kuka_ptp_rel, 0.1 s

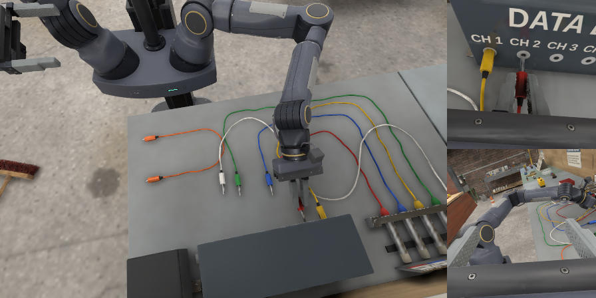R joints -8 -1 -19 116 61 93 74, 318 -101 1195, -7 100 -7, 97 5 -22, 110. L joints 67 68 81 92 59 -43 44, 652 405 917, 81 6 -59, 8 -100 0, 13. Torso joints 489. Camera 737 207 1495, -40 3 -91, 11 99 -2

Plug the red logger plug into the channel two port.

L: PTP_REL {A1 -1.00, A2 0.21, A3 -0.35, A4 -1.43, A5 0.42, A6 0.23, A7 -0.63}
L: GRIP(0.0)
